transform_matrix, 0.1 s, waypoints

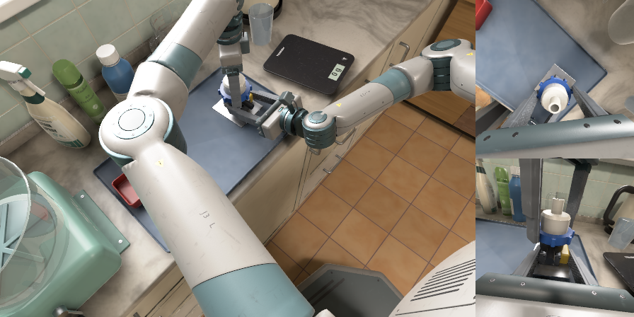R 706 -31 974, 92 23 -31, 24 -97 0, 66. L 710 -18 1034, 0 0 -100, 88 -48 0, 89. Base. Camera 217 255 1650, 44 -22 -87, -57 -82 -8
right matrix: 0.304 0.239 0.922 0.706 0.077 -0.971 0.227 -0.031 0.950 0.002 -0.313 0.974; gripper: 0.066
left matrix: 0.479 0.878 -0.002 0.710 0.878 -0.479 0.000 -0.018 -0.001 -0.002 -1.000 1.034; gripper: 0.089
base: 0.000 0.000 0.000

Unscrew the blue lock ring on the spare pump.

right matrix: 0.299 0.256 0.919 0.707 0.080 -0.967 0.243 -0.030 0.951 0.001 -0.310 0.974; gripper: 0.056
left matrix: -0.322 0.947 -0.003 0.710 0.947 0.322 -0.001 -0.019 0.000 -0.003 -1.000 1.034; gripper: 0.079
